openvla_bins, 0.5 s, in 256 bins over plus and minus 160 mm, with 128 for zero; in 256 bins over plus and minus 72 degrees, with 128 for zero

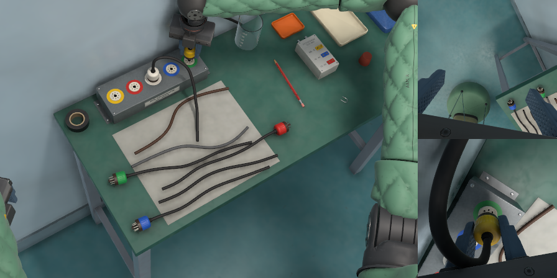R -52 -238 1602, -9 45 89, 97 23 -2, 30. L -398 167 1116, -8 44 89, 22 -87 45, 110. Camera 1424, 9 -44 -89

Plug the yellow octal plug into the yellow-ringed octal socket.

130 118 108 128 128 128 0 128 128 128 128 128 128 255
